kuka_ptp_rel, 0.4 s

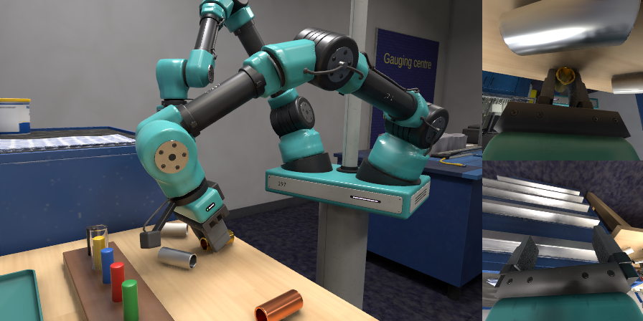R joints -1 21 125 -33 39 24, 500 -307 149, 0 0 -100, -8 100 0, 94. L joints -17 73 56 -13 86 -162, 702 42 20, -46 9 -88, -17 -99 -1, 25. Camera 1110 440 257, -76 -63 -17, -64 77 1

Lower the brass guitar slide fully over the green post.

L: PTP_REL {A1 -0.24, A2 -0.73, A3 -0.10, A4 0.00, A5 0.51, A6 0.01}
L: GRIP(14.4)
